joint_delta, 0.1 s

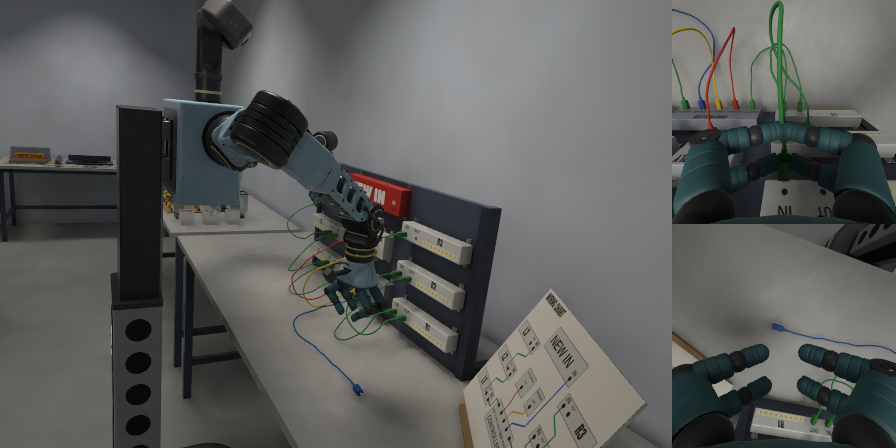R joints 42 106 -73 131 78 -58 -77, 288 -401 173, 2 1 -100, -30 95 0, 24, tips 19 -20 109, 19 20 109, -19 20 109, -19 -20 109. L joints 61 46 -58 107 71 -103 -37, 472 195 278, 5 0 -100, -1 100 0, 0, tips 19 5 107, 19 -5 107, -19 -11 108, -19 11 108. Torso joints 805. Base. Camera -184 -1214 589, 44 87 -22, 90 -43 9

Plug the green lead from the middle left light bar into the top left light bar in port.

R500500500500500500500501t500499500i500500500m500500500r500500500 L504492500483495503500500t500487489i500519480m500521479r500479479 B500500500
